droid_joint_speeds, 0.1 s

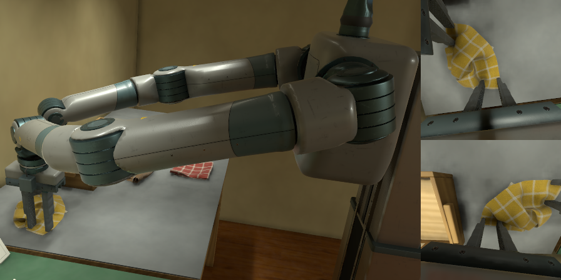R joints 76 3 -93 38 75 -68 -133, 828 -71 20, 20 -3 -98, 14 99 0, 33. L joints 74 13 -88 55 81 -76 -47, 744 76 18, 0 -8 -100, -100 1 0, 35. Torso joints 752. Base. Camera 253 895 604, 9 -94 -34, -99 -13 10

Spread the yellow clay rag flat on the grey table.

[-0.01, -0.04, 0.01, -0.09, 0.00, 0.01, -0.05, 0.75, -0.01, -0.02, 0.01, -0.06, 0.00, 0.01, -0.03, 0.72, 0.000, 0.000, 0.000, 0.00]
